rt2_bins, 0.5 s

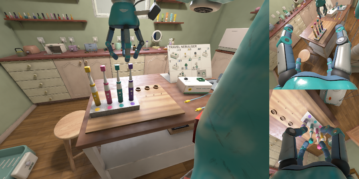R 363 -284 282, 1 0 -100, 59 80 1, 50, tips 0 -32 124, 31 0 123, 0 32 123, -31 0 123. L 398 173 420, 14 -91 -40, -86 -31 40, 126, tips 0 73 123, 73 0 123, 0 -73 123, -73 0 123. Base. Head -49 33. Camera 135 -67 350, 55 -63 -55, -75 -66 0

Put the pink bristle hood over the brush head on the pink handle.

0 121 125 128 128 128 128 154 128 128 128 128 128 128 128 128 128 128 128 128 128 128 128 128 128 128 0 128 128 128 128 128 128 128 128 128 128 128 128 128 128 128 128 128
